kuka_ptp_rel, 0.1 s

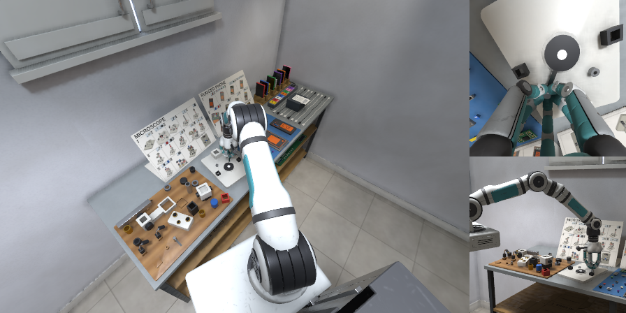R joints 16 65 67 0 49 -43, 695 -186 51, -1 0 -100, 90 45 -1, 8, tips 0 -13 146, 12 -4 146, 7 9 147, -7 9 146, -12 -4 146. Torso joints 721. Base. Camera 12 148 904, 58 -31 -75, -48 -88 0

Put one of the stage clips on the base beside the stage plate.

PTP_REL {A1 -0.05, A2 0.24, A3 -0.08, A4 0.00, A5 -0.16, A6 0.05}
GRIP(0.0)
